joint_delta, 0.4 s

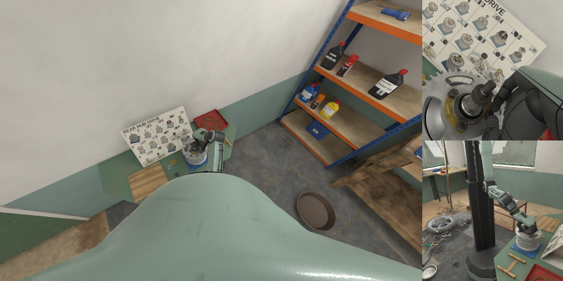R joints 7 7 92 30 -70 -47, 607 45 141, 6 5 -100, 79 60 8, 0, tips 22 43 129, 25 70 131, 8 52 82, -13 49 74. Torso joints 827. Base. Head -3 58. Camera 99 -4 992, 53 -3 -85, -5 -100 0

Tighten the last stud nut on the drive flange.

R433445566303602823500t502507497i501491495m500501495r500501496 B500500500
